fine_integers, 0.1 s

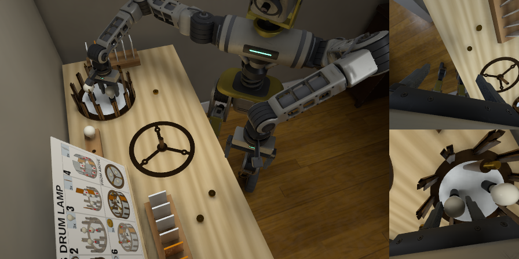R 210 -579 86, 0 0 -100, 8 -100 0, 53. L 441 49 246, 0 0 -100, 0 -100 0, 110. Base. Camera 886 0 969, -56 -15 -81, -31 95 4
20950,-57925,8564,-31365,-1264,20,5306,44063,4874,24633,31412,-2,-5,11000,0,0,0

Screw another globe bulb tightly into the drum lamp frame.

20924,-57940,8593,-30486,-7493,28,5306,44079,4872,24627,31412,3,-14,11000,0,-1,-4
